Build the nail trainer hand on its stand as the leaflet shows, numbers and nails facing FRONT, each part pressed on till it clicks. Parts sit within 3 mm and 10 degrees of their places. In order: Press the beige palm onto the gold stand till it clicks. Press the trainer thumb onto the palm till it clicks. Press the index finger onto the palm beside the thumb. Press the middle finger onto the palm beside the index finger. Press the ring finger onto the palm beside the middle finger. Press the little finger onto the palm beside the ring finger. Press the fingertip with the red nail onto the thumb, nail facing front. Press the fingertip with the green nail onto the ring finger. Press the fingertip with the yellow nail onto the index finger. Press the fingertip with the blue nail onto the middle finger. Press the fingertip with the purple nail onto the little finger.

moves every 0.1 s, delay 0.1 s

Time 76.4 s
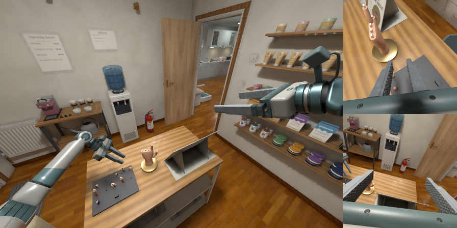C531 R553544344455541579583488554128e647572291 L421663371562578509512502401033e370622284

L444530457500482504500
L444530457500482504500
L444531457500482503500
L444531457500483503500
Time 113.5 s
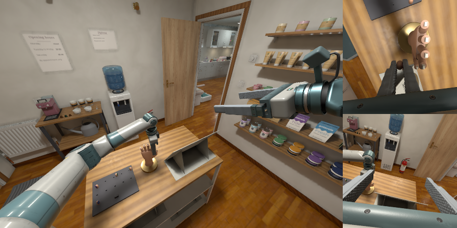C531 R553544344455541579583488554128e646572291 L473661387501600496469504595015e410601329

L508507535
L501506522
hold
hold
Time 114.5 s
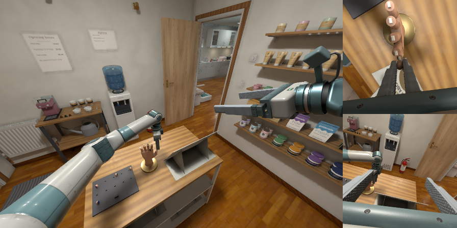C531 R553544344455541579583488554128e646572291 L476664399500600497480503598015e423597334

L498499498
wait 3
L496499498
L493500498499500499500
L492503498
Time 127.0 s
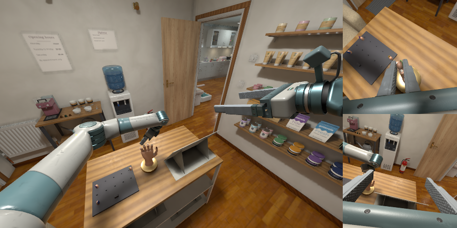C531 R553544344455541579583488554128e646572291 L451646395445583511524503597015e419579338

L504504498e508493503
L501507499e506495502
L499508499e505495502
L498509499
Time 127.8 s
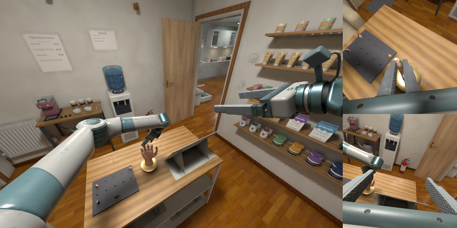C531 R553544344455541579583488554128e646572292 L452650395444582511524503597015e421576340

L499510499
L499506499
L498503499
L498502499
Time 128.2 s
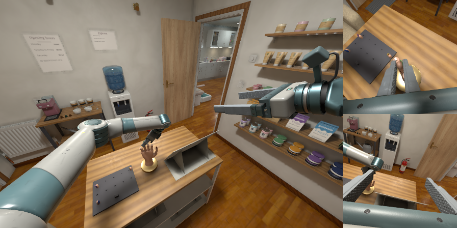C531 R553544345455541579583488554128e646572292 L452651396444582511524503597015e422577340

hold
hold
hold
L499500498
L499498499
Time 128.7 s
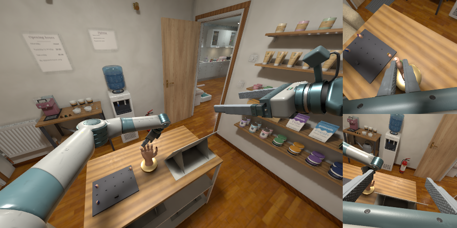C531 R553544344455541579583488554128e646572291 L452650395444582511524504597015e421576340

hold
hold
hold
L499498498501500500512
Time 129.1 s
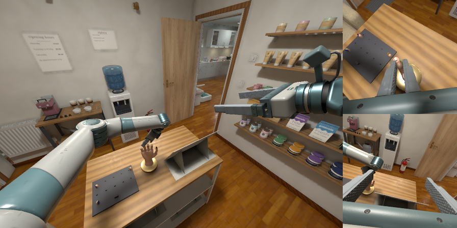C531 R553544344455541579583488554128e646572291 L452650395445583510524504597015e421576339

hold
hold
L499499499500500500500
L499498499
L499490499e501489501
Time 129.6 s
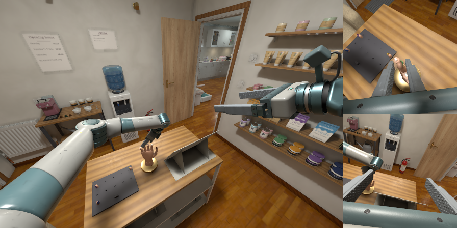C531 R553544344455541579583488554128e646572291 L452650395445583511524503597027e421576339

L498479498e500476503
L495462496e496458504
L490453492e490448502
L481460486e481453499
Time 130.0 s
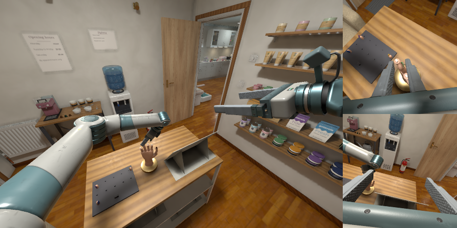C531 R553544344455541579583488554128e646572291 L452645394445583511524503597027e420570340

L472480480500502499500e469470494
L465511476499506498500e458492488
L461535476499512496504
L463553479500516495500
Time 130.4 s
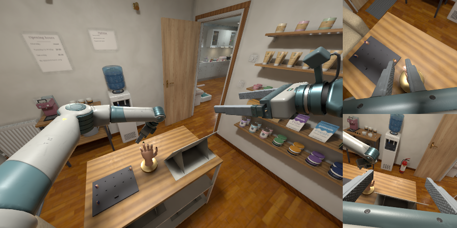C531 R553544344455541579583488554128e646572291 L445637390445583513527502596027e411559338

L466563481500519494500
L471568485500520494500
L474570488499521494500
L477571491499521494500
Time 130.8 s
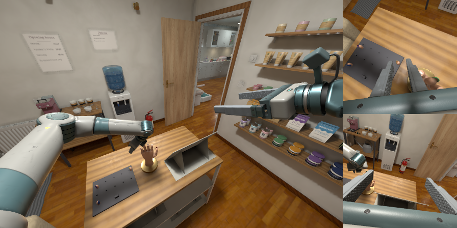C531 R553545344455541579583488554128e647572291 L434656384453586522544501590031e396566332

L479572494499521493500e473532480
L481572498499520494500e479531482
L484570500499518494500e488532486
L488559502499514496500
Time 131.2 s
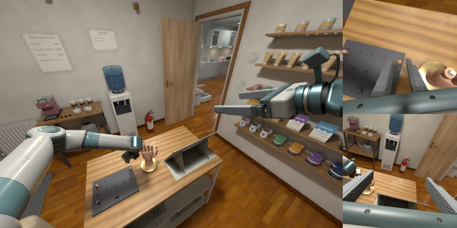C531 R553544344455541579583488554128e647572291 L428678383465589530563499578031e386577326

L491545503
L495527502
hold
hold
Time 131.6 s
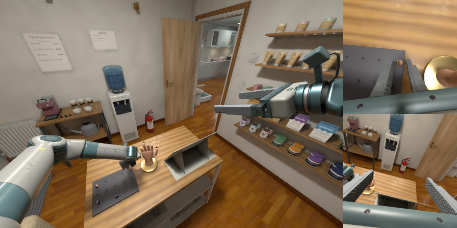C531 R553544344455541579583488554128e647572291 L424695383472590533572497570031e385584323

hold
hold
L498506500
L497514502
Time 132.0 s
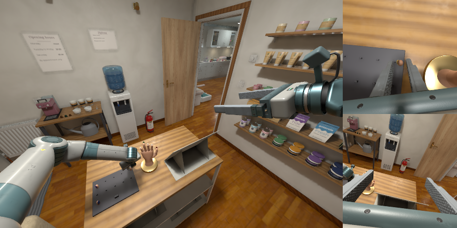C531 R553544344455541579583488554128e647572291 L424696384472590533572497569031e385585323

L496522503500500499500
L496525503
L496521503
L497515502
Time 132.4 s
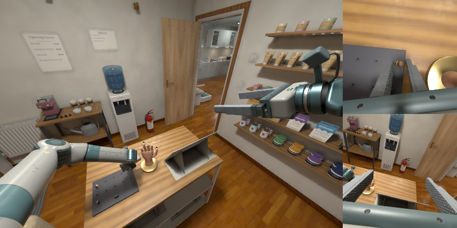C531 R553544344455541579583488554128e647572291 L423703385472590533572497570031e387589323

hold
hold
hold
hold
L500499498500500500468
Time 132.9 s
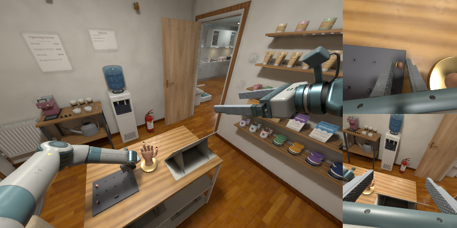C531 R553544344455541579583488554128e647572291 L423706385473590533572496569031e388591323

hold
hold
hold
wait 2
L500490499
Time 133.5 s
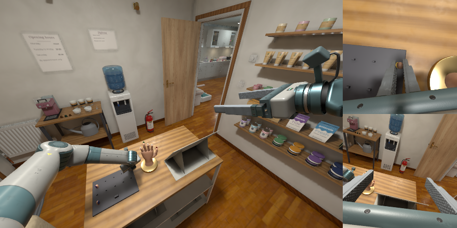C531 R553544344455541579583488554128e647572291 L423706385473590533572496569015e388591323

L500478499
L500458500e489474502
L501442500e486464502
L504431499e484458501
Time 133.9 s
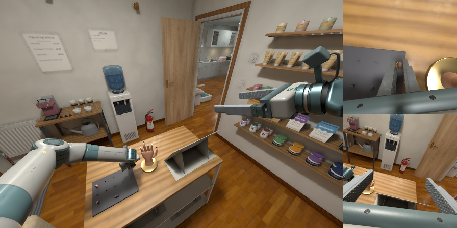C531 R553544344455541579583488554128e647572291 L423698385473590533572496569015e386588322

L507427498500498500500e488459502
L509433498500491500500e498465506
L509442497500481500500
L508457497499470500500
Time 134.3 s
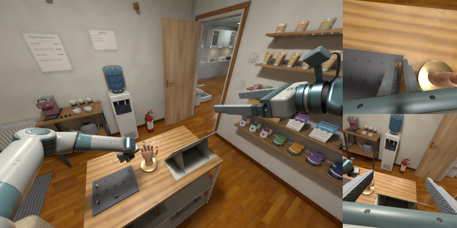C531 R553544344455541579583488554128e647572291 L425676385472590533569495572015e381575323

L507469496499462501500
L505479495499457501500
L504482494499456501500
L504484493500455500500
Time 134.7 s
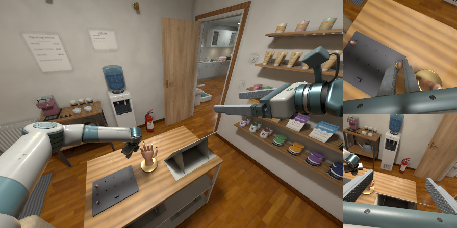C531 R553544344455541579583488554128e646572291 L427667384461590518535496594015e387571327

L505484493500455500500e529502515
L507485493500455500500
L508485493500455501500
L509485494500455500500
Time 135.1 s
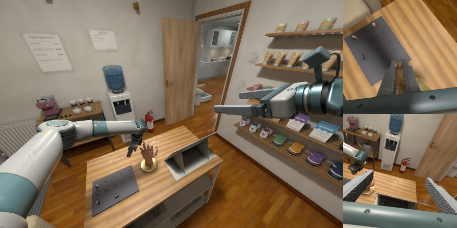C531 R553544344455541579583488554128e647572291 L428662383457590497486497599015e395572331

L510485493500455500500
L510485494500455500500
L512485494500456500500
L512486495499456500500e517503506
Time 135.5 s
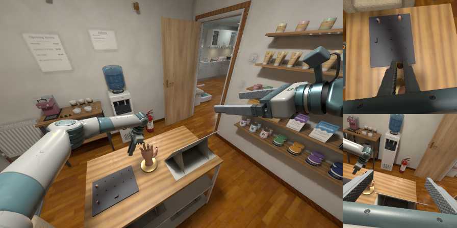C531 R553544344455541579583488554128e646572291 L432657381464590477441497580015e401573333

L513487496499456500500e514500505
L514487497500455500500
L515487497500455500500
L516487498500455500500
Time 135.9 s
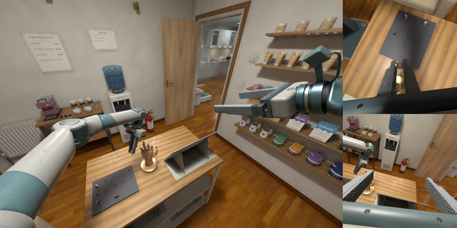C531 R553544344455541579583488554128e646572291 L436653380479590463410497543015e404573335

L516488498500455500500
L516488499500455500500
L516488500500455500500
L517489501500455499500e485501494
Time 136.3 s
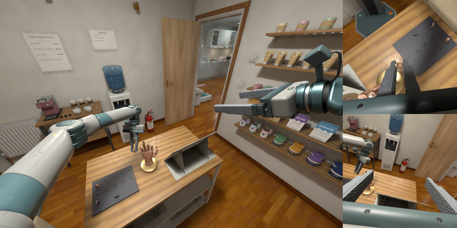C531 R553544344455541579583488554128e646571291 L441649380499590457400496495015e403574334

L518489502500455499500e482499493
L518490503500455499500
L518490504500455499500
L518491505500455499500
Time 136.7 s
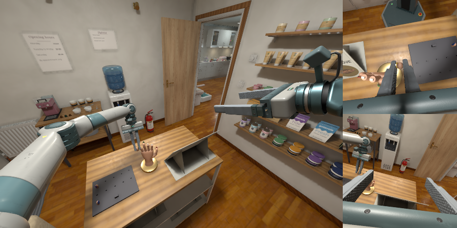C531 R553544344455541579583488554128e647572291 L447647381519590462414497449015e396574331

L518491506500455499500
L517492507499455499500
L517492508500455499500
L516493509500455499500e475498484
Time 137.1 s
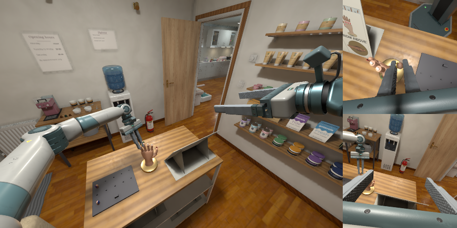C531 R553544344455541579583488554128e647572291 L453644383535590475449497414015e387575326

L516493510500455499500e477495485
L515494510500455499500
L515495511500456499500
L514497513500459499500
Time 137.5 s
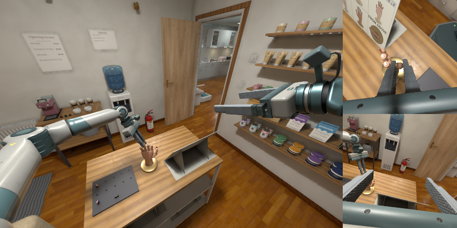C531 R553544344455541579583488554128e647572291 L458643387543590495495497400015e380574322

L514498515500463499500
L511501519500472499500
L509503521500481499500
L505503517
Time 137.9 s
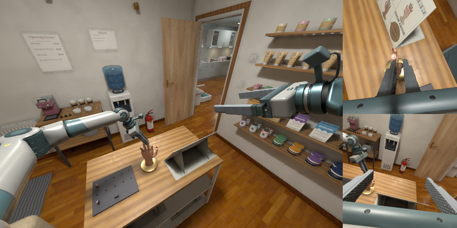C531 R553544344455541579583488554128e647572291 L462643392542590511533496406015e377573320

hold
hold
hold
hold
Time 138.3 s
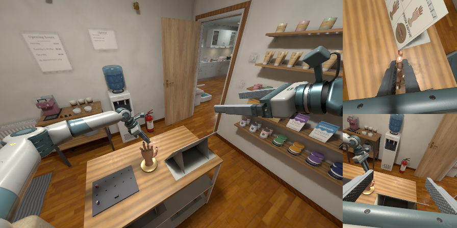C531 R553544344455541579583488554128e646572291 L463644395542590514538496408015e379574321

hold
L503499500
L508500502
L513503504500499500500
L516507505
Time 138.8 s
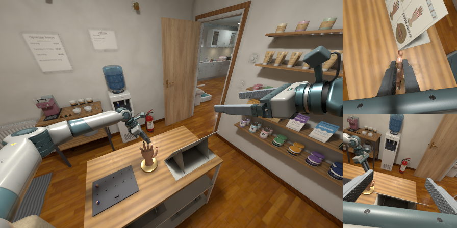C531 R553544344455541579583488554128e647572291 L463644396542590514538496408015e380574322

L513510504
L508510502
L503509500
L500508499
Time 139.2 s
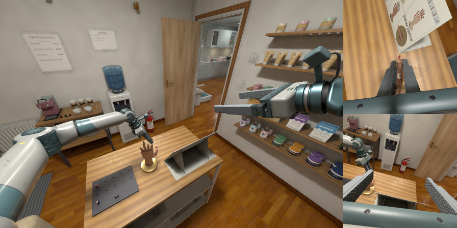C531 R553544344455541579583488554128e646572291 L468646397542590514539496408015e383575324

L499508498e504503502
L499508499e504502502
L500509499
L500511499
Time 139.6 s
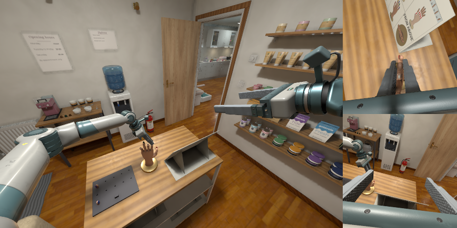C531 R553544344455541579583488554128e647572291 L468649398542590514539496408015e384577324

L499513499
L499515499
L499515499
L499512499
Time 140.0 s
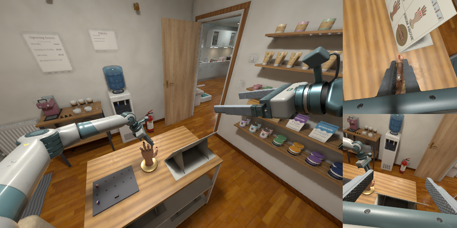C531 R553544344455541579583488554128e646572292 L468651398542589514539496408015e384578325

L499505499
L499501499
hold
hold
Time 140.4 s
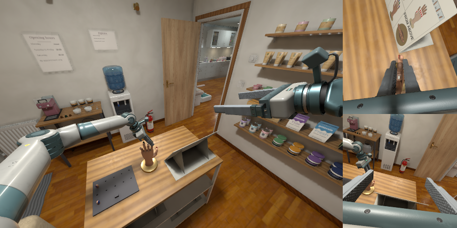C531 R553544345455541579583488554128e646572292 L468652398542590514539496408015e384578325

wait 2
L499499499
L499498499
L499497499
hold
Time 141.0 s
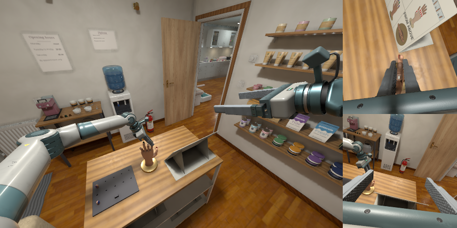C531 R553544344455541579583488554128e646572291 L468652398542590514539496408015e384578324

hold
L500497499500500500512
hold
hold
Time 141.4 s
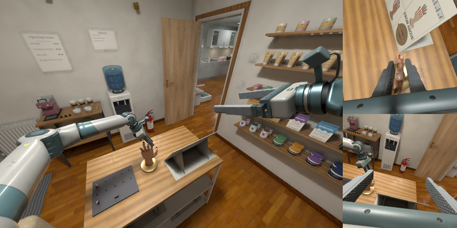C531 R553544344455541579583488554128e647572291 L468652398542590514539496408027e384578324

hold
L500498499
L499491498
L498480497
L493465493
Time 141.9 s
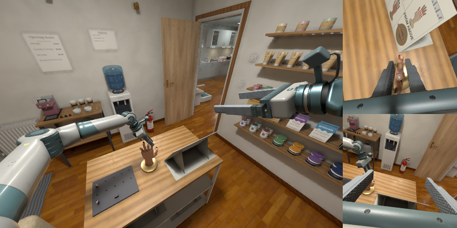C531 R553544344455541579583488554128e647572291 L468650398542590514539496408027e384577324

L486456486
L473462474500502500500e471478483
L462476462500506501500e463485474
L453497453499517504500e464492472
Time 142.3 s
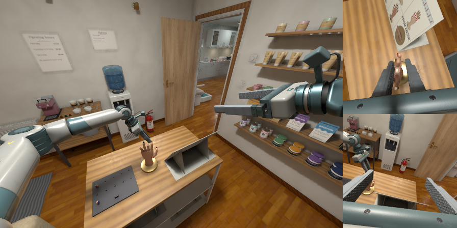C531 R553544344455541579583488554128e646572291 L463639393542590514538496408027e379572321

L450512450498528506500
L451524450498537508500
L452531451498541509500
L454535453500543509500
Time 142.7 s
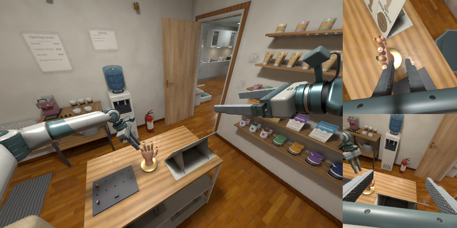C531 R553544344455541579583488554128e647572291 L448642379538593502511497401027e368570313

L454536454501544509504
L454537455502544509500
L453538457503544510500
L454540459504544509500e489506486
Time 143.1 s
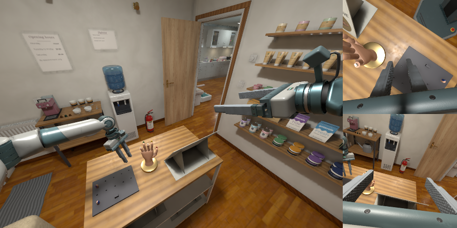C531 R553544344455541579583488554128e647572291 L433653364526596488464498407031e363573307

L455541460505544509500
L456541462506544508500
L457542462507544507500
L457542463508544506500
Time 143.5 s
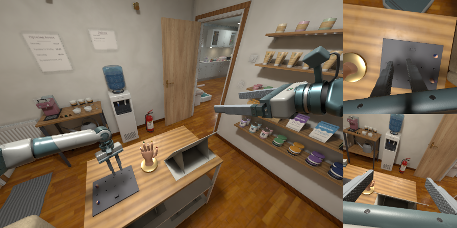C531 R553544344455541579583488554128e647572291 L419667352510598485425498434031e359575302

L458542464508544504500
L459543465509544504500
L460543466509543502500e481503468
L460545466508539502500
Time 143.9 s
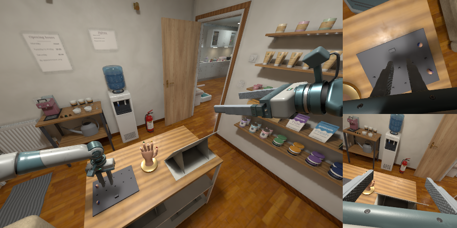C531 R553544344455541579583488554128e647572291 L405681342500600492403498476031e353578292

L461544466507534501500
L468538470505523500500
L475528476503513500500
L486516485
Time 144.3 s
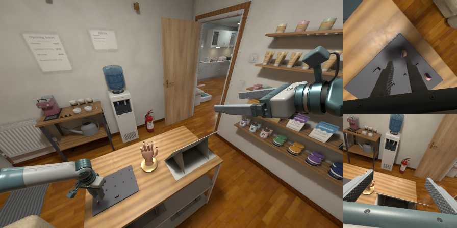C531 R553544345455541579583488554128e647572291 L394694332498600500401498510031e347579282

L493508492
hold
hold
hold
